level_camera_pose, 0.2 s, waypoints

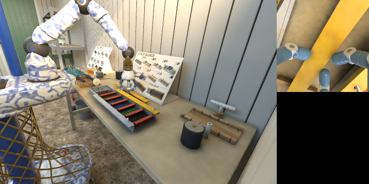R -55 322 784, 1 100 1, -78 1 -62, 33, tips 0 -29 134, 17 13 131, -18 13 131. Base. Camera 348, 2 38 93, 100 -4 0
R486581446501600501422501438033t500500500i500500500m500500500 B500500500

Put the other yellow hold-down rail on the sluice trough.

R486580446501600501422501438016t500510495i496494496m505494496
